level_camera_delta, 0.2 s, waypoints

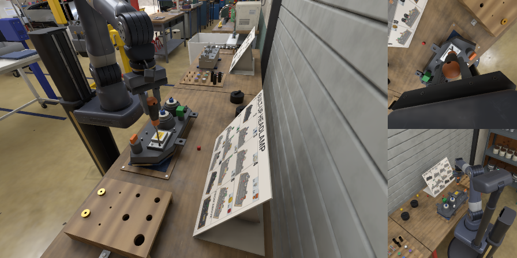R -142 303 490, 0 100 0, -77 0 -63, 32. Base. Camera 1417, -2 63 78, 100 3 0

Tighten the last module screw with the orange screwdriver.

R499501499500557500468 B500500500
